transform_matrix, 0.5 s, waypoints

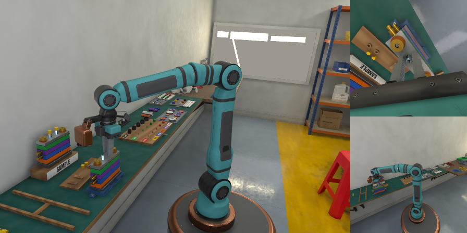R 585 209 941, 0 0 -100, -70 72 0, 18. Base. Camera 435 1218 1442, -11 -94 -32, -99 9 6
matrix: -0.719 -0.695 -0.001 0.585 -0.695 0.719 -0.005 0.209 0.004 -0.003 -1.000 0.941; gripper: 0.018
base: 0.000 0.000 0.000

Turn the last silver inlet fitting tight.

matrix: 0.359 -0.933 -0.004 0.585 -0.933 -0.359 -0.004 0.209 0.003 0.005 -1.000 0.941
